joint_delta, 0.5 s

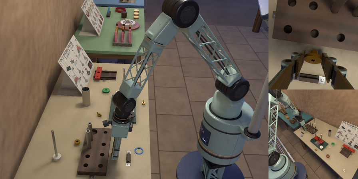R joints -12 37 117 -9 20 35, 731 130 45, 12 -3 -99, -25 -97 0, 48. Torso joints 26. Base. Camera 932 1166 1185, -22 -79 -57, -97 24 4

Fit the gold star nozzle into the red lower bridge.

R522507396620719319491 B500500500
